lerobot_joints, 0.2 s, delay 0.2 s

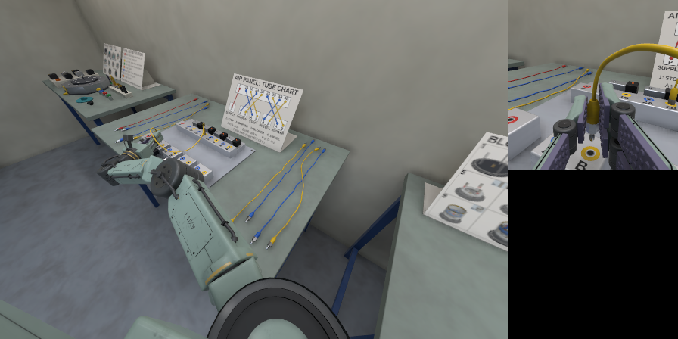R joints -48 94 -124 46 25 -83 -71, 735 649 924, 100 9 -1, 9 -99 4, 11. Torso joints 621. Base. Camera 234 25 1354, 69 21 -69, 30 -95 0
{"j1.pos": -47.8, "j2.pos": 93.6, "j3.pos": -123.8, "j4.pos": 46.5, "j5.pos": 25.4, "j6.pos": -83.1, "j7.pos": -71.3, "grip.pos": 9, "t1.pos": 620.7, "forward.pos": 0.0, "left.pos": 0.0, "turn_left.pos": 0.0}

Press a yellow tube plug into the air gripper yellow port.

{"j1.pos": -47.9, "j2.pos": 93.1, "j3.pos": -123.8, "j4.pos": 45.9, "j5.pos": 25.3, "j6.pos": -82.8, "j7.pos": -71.2, "grip.pos": 0, "t1.pos": 620.7, "forward.pos": -0.1, "left.pos": 0.2, "turn_left.pos": 0.0}
